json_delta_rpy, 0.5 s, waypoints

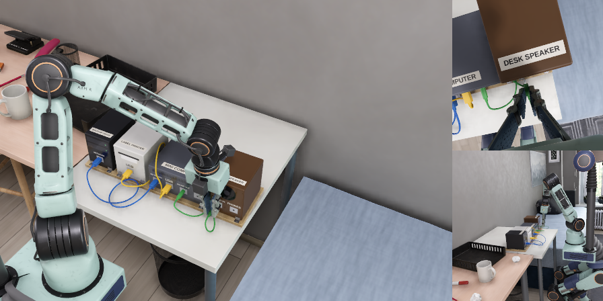R 337 -221 818, 15 0 -99, 3 -100 1, 10. Base. Camera -449 -637 1815, 67 32 -66, 46 -89 4

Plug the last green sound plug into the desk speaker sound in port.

{"arm": {"position": {"x": 5.1, "y": -1.6, "z": -5.7}, "rotation": {"roll": 0.0, "pitch": -0.1, "yaw": 0.0}, "grip": 0.00}, "base": {"forward": 0.1, "left": 0.0, "turn_left": 0.0}}
